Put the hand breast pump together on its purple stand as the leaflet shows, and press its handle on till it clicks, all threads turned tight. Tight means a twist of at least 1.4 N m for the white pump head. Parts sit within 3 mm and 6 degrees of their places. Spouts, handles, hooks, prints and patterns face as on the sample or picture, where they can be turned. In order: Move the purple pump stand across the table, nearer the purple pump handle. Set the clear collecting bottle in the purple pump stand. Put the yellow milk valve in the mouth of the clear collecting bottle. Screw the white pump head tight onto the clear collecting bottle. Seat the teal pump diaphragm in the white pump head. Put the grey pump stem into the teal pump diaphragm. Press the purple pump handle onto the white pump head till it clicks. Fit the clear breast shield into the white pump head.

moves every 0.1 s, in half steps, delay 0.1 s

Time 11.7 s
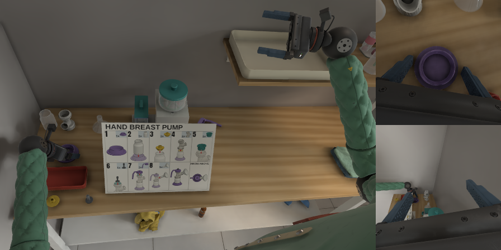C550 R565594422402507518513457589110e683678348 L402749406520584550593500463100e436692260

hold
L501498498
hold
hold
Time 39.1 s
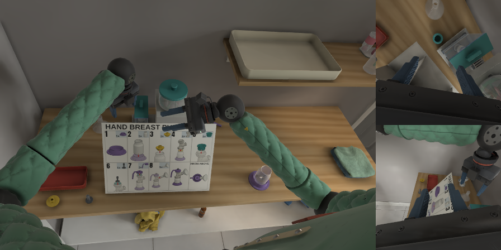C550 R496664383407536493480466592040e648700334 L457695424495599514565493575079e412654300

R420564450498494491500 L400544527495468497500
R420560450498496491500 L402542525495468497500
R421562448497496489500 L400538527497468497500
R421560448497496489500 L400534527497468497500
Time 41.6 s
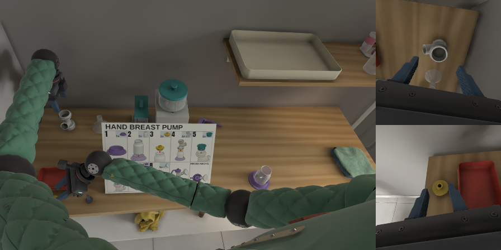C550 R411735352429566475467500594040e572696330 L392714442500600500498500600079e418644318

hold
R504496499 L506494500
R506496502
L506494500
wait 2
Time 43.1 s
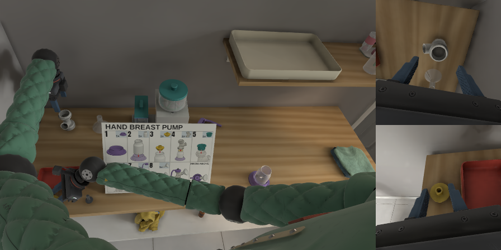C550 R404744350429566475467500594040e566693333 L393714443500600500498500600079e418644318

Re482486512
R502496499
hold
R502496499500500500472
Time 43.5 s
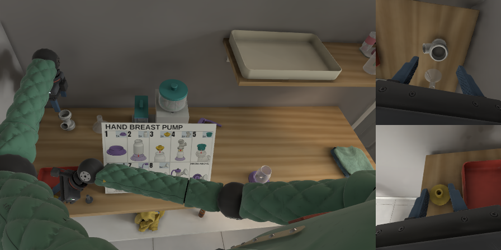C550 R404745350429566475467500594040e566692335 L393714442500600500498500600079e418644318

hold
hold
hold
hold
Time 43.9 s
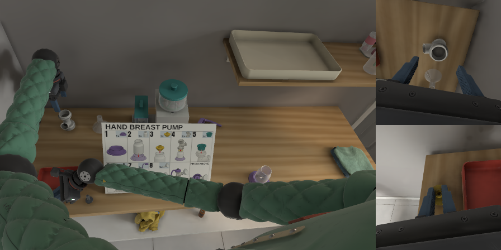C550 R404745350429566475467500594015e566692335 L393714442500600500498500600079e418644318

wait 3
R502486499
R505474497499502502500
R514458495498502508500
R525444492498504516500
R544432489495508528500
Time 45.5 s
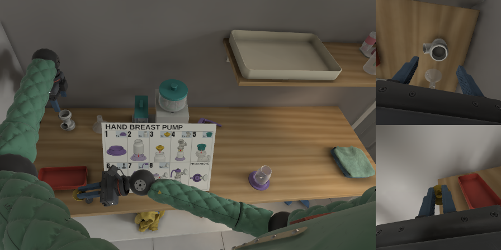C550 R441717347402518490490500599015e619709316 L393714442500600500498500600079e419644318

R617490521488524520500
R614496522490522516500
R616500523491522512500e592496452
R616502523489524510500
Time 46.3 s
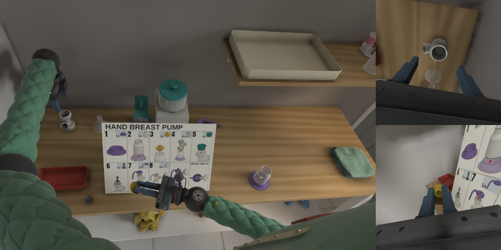C550 R491717357403501524524517596015e658707289 L393714442500600500498500600079e419644319

R617504521491526502500
R615504519492526500500
R618506515492526498500
R620504516493526496500
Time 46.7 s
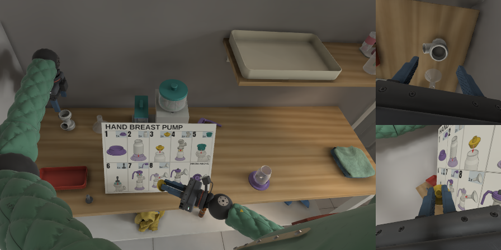C550 R512718361408503539539522590015e671701271 L393714442500600500498500600079e419644319

R617504513493524496500
R619502513493524496500
R622504510493526494500
R622502510492526492500
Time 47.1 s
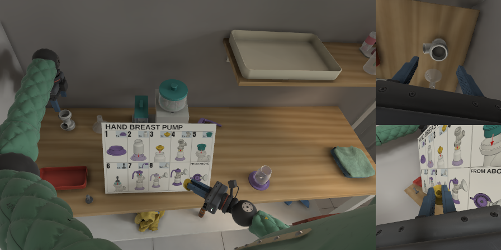C550 R537719364416509554554525580015e685692258 L393714443500600500498500600079e419644319

R618500509492524492500
R624500510490524489500
R618500509491526487500
R619500513490526483500
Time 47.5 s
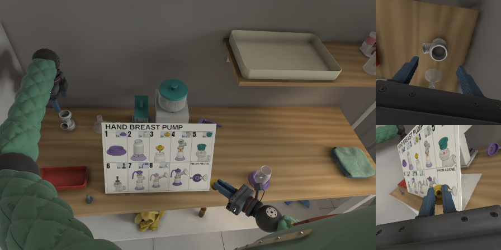C550 R565719367430520568571524566015e707677264 L393714443500600500498500600079e419644319

R621500514489528480500
R619496520486526475500
R618496521483526473500
R619494526479524470500
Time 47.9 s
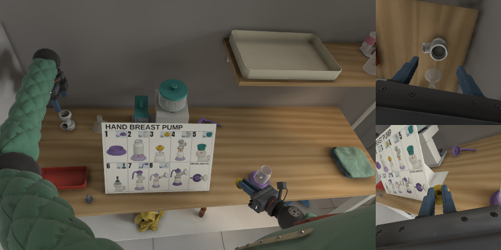C550 R587719370445535576584518552015e727658277 L393714442500600500498500600079e419644319

R613494526478520467500
R600492527478514467500e554404606
R584492525479510471500
R560494516483508479500
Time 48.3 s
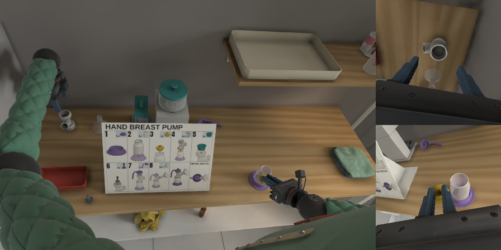C550 R609719376465557574592506539015e739637297 L393714443500600499498501600079e419644319

R539494508490504485500
R518496503494502492500
R506496500
hold
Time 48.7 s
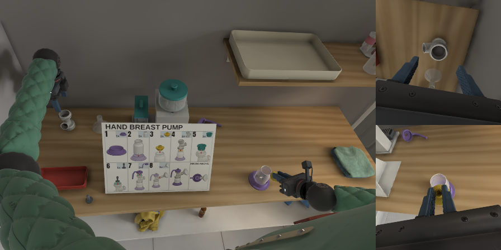C550 R617718378472566570593500536015e741630304 L393714443500600500498500600079e419644319

hold
hold
hold
R497498497
R497498497
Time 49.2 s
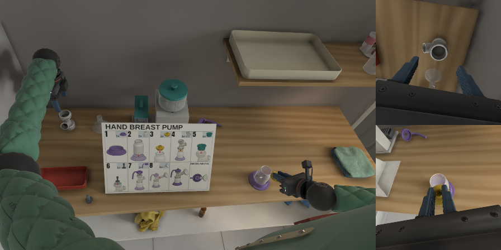C550 R617718378473566570593500536015e741630304 L393714443500600500498500600079e419644319

hold
hold
R494498507
R490498520
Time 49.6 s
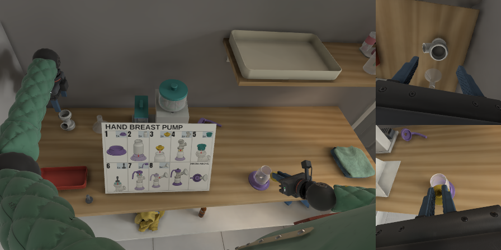C550 R616718379473566570593500536015e741631304 L393714443500600500498500600079e419644319

R484500537
R479504546
R481510540
R487516525
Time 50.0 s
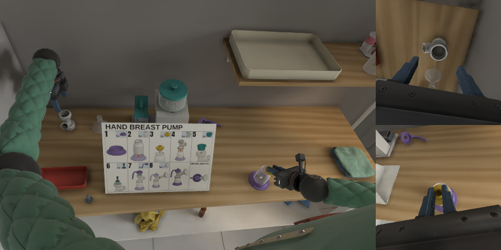C550 R612720387473566570593500536015e737637308 L393714443500600499498501600079e419644319

R495518511
R498520501
R499516498
R499510498
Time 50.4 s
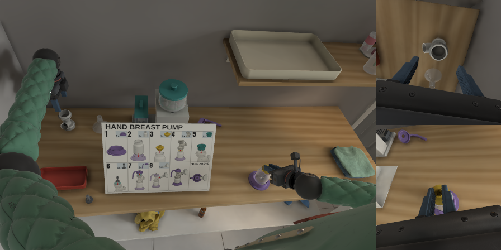C550 R612724389473566570593500536015e736641307 L393713443500600500498500600079e419644319

hold
R501498498502500501525
hold
hold
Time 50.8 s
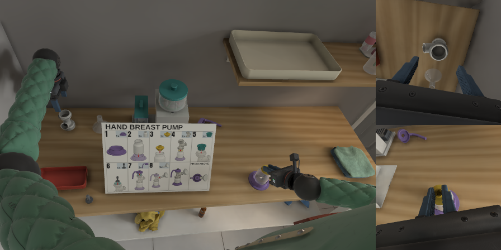C550 R612725389472565571593500536025e735641307 L393714443500600500498500600079e419644319

hold
hold
hold
R503488488 L499510498
R505476481 L499526498
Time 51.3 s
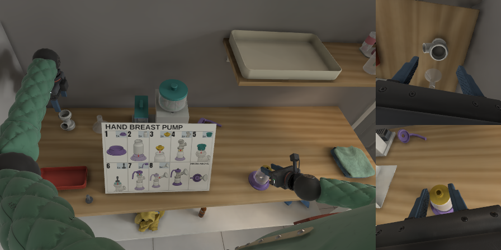C550 R612724389472565571593500536040e736641307 L393714443500600500498500600079e419644319

R511462468 L499550496
R512454462 L497566495
R511458466e515464504 L499568498502498499500
R509468475e510476503 L499558498
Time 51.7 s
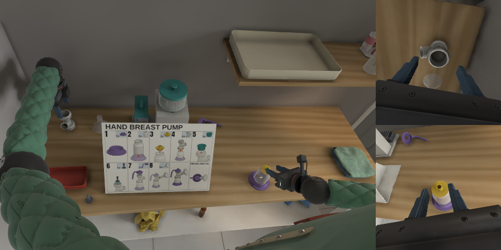C550 R614716382472565571593500536040e740632307 L393727443500600500497500600079e424646322

R504482485 L499540496
L501520496
L499506496
L499500496
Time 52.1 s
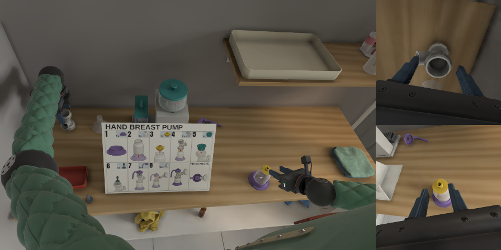C550 R615715381472565571593500536040e741630306 L393733443501600500497500600079e427647324

L499498496500500500460
L499496496500500500460
L501496496500500500460
L501496496500500500460
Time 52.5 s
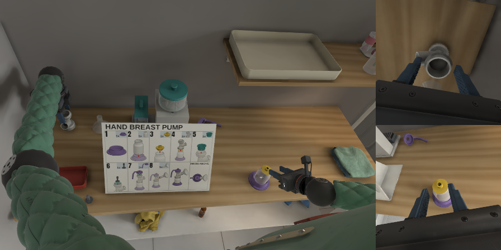C550 R615715381472565571593500536040e741630306 L393733443500600500497500600054e427647324

L501496496500500500490
L499496498500500500490
L499498498500500500490
hold
hold
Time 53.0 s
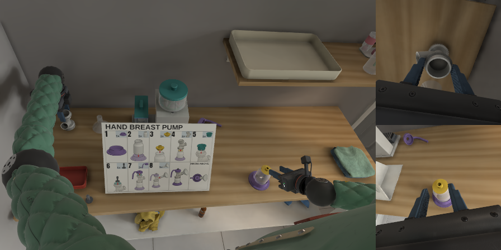C550 R615715381472565571593500536040e741630306 L393733443500600500497500600054e427647324

hold
hold
R501506498504500501540 L501488496
R501516496508500502500 L503476495500498500500
R502528492515500506500 L513460491499492498500
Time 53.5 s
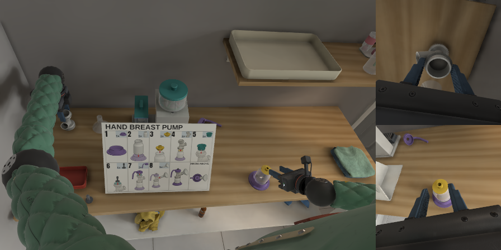C550 R615716381472564572593500536057e740632304 L393732443500600500497500600054e426647323

R503540490521500508500 L526448486497484495500
R503548490525500509500 L546434483496474493500
R503550490527500509500 L561426479494466492500
R503546490525500509500 L575428475490460491500
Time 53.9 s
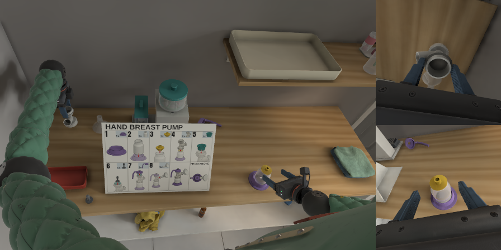C550 R615725380469550580593500536080e735645285 L400721440503600498483503598054e422650317

R503540490519500507500 L584430473490456489500
R502528494513500506500 L588428472490456489500
R499516496509500505500 L589430470490458491500
L588430472492460492500e508518492
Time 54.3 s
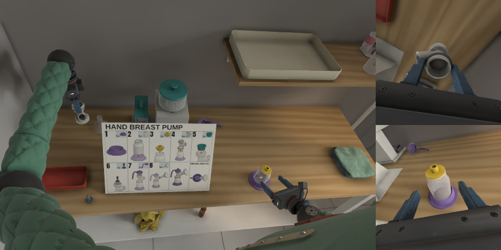C550 R616733378466539586593500536080e729654271 L418706435511599494454510588054e421655311

R501500498 L588430472494460492500
L588428472496462493500
L588430472497464495500e494502492
Re498506501 L588430472499466496500e472478490
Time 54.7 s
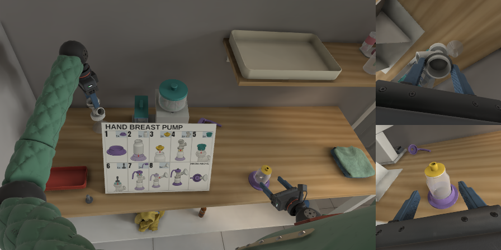C550 R616733378466537586593500536080e729654270 L436692430517598495432516572054e421658307

L589428470500466494500e465468493
L591432471502468494500e474474495
L593434471502470494500e475472500
L592438473503470495500e490484506
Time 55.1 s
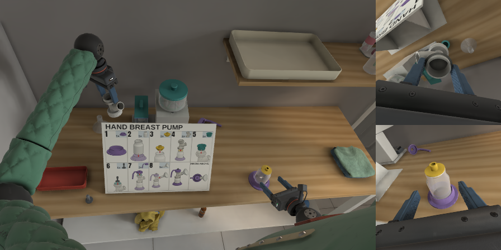C550 R616733378466537586593500536080e728655270 L455678424520598500417517554054e414653304

L595438472503470495500e504498507
L597446470501470496500e501490513
L600452469501470496500e506490518
L600456469499470496500e517500523
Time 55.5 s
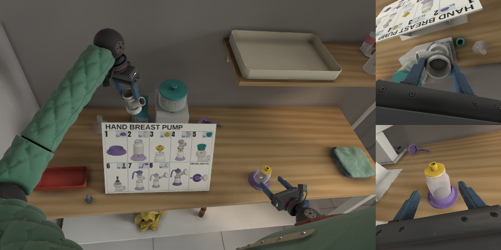C550 R616733378466537586593500536080e728655270 L475667418521598506408518535054e414651306

L601462469499470496500e513490528
L603470470499472498500e518492534
L604476468496472499500e529500537
L606484466494472498500e528492541
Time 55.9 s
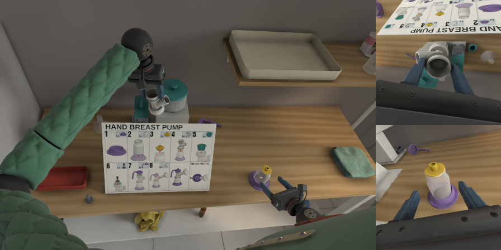C550 R616733378466537586593500536080e728655270 L499660411521597510403520512054e418651311

L606486468494472498500e532492544
L606494466494472500500e533488548
L607502465492472500500e538490550
L606504468492472500500e537478554
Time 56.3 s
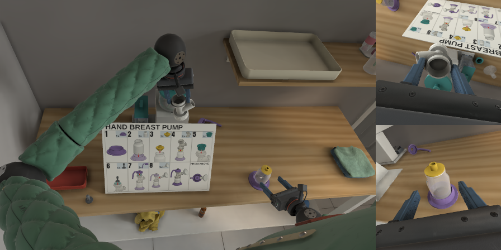C550 R616733378466537586593500536080e728655270 L522659405518598509402519491054e424648321

L606510468490472499500e545482556
L604516468489472501500e556496552
L604520466489470503500e558490555
L601524469489468503500e563498550
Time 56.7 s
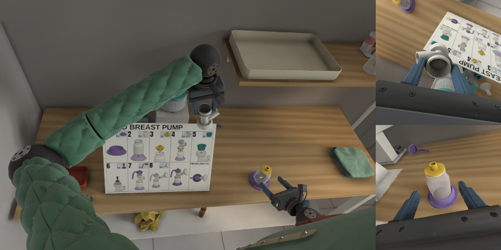C550 R616733378466537586593500536080e728655270 L541662400516599506406517472054e434645332

L599528471491466504500e573510544
L599538471491462504500e571502546
L596540474491460504500e572504540
L593546477491456504500e584528527
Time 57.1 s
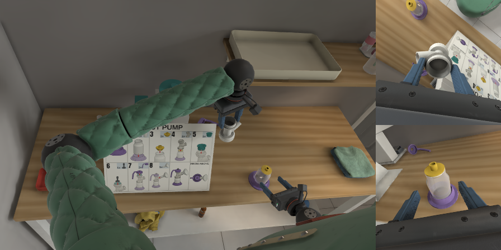C550 R616733378466537586593500536080e728655270 L563670394511599502416511447054e448646341

L591554477492452506500
L588558480494448507500e588530519
L583564483496444507500e577514521
L576572487498440508500e580526511
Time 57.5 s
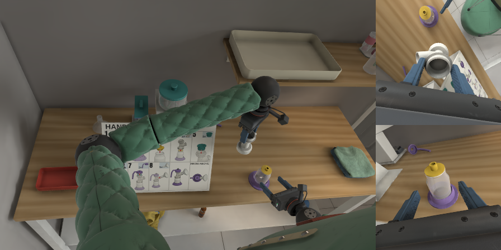C550 R616733378466537586593500536080e728655270 L582682390507600499440504420054e466653344

L569576490498438508500e585548492
L561574489498442506500e581554483
L550562493500450506500e571544484
L535548495503462505500e553532487
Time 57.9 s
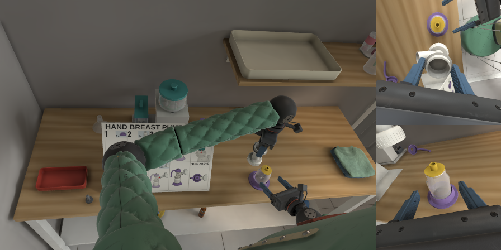C550 R616733378466537586593500536080e728655270 L596698389501600499478499402054e481662341

L519528497501474502500
L509512498
L501502496500496500500
hold
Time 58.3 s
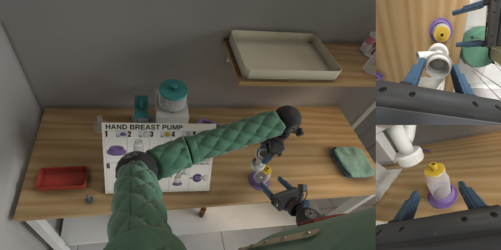C550 R616733378466537586593500536080e728655270 L600704389499600500494500400054e485666340

hold
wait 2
L497496497
hold
L497498497
